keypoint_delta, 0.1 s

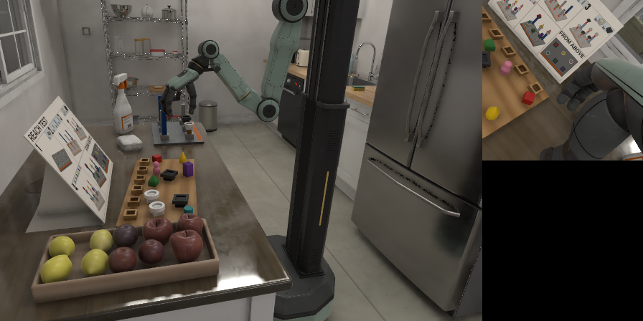R -222 361 1336, -3 100 -1, -84 -3 -54, 72, tips 20 11 149, 31 101 150, 9 102 150, -13 49 79. Base. Camera 1462, 2 39 92, 100 -4 0

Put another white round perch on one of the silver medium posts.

R502502448499501505499499489t500500500i500500500m500500500r500500499 B500500500
